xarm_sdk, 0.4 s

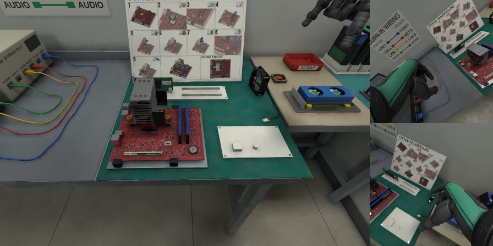R 560 -283 273, -4 34 -94, 99 13 0, 69, tips 15 -10 124, 15 104 124, 6 43 74, -10 41 66, -21 39 59. L 454 323 276, 8 -9 -99, -99 10 -9, 10, tips 15 -29 124, 15 -64 125, 6 -44 75, -10 -40 66, -21 -39 60. Base. Camera 191 -2 401, 69 -2 -72, -2 -100 0
right.set_servo_cartesian([560.0, -283.0, 272.9, 179.8, -20.2, 97.3])
right.set_gripper_position(608)
right.move_thumb(15.0, -10.2, 123.6)
right.move_index(15.0, 103.7, 124.1)
right.move_middle(6.0, 43.2, 73.8)
right.move_ring(-9.8, 40.7, 66.2)
right.move_little(-21.1, 39.0, 59.2)
left.set_servo_cartesian([453.7, 323.2, 275.7, -174.8, -4.7, -95.9])
left.set_gripper_position(87)
left.move_thumb(15.3, -29.1, 124.1)
left.move_index(15.3, -64.1, 125.2)
left.move_middle(6.3, -43.7, 74.6)
left.move_ring(-9.6, -40.1, 66.4)
left.move_little(-21.3, -39.1, 59.8)
base.move(0.0, 0.0, 0.0)

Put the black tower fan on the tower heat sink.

right.set_servo_cartesian([600.5, -287.4, 242.7, 179.8, -20.2, 97.3])
right.move_thumb(15.0, -10.3, 123.9)
right.move_index(15.1, 103.7, 124.5)
right.move_middle(5.8, 43.3, 73.2)
right.move_ring(-9.8, 40.7, 65.8)
right.move_little(-21.2, 39.1, 58.7)
left.set_servo_cartesian([453.4, 323.4, 275.8, -174.8, -4.7, -95.9])
left.set_gripper_position(89)
left.move_thumb(14.9, -28.4, 124.1)
left.move_index(14.4, -63.7, 125.2)
left.move_middle(6.2, -43.5, 74.9)
left.move_ring(-9.6, -40.2, 66.5)
left.move_little(-21.4, -39.1, 60.1)
base.move(0.1, -0.2, 0.0)
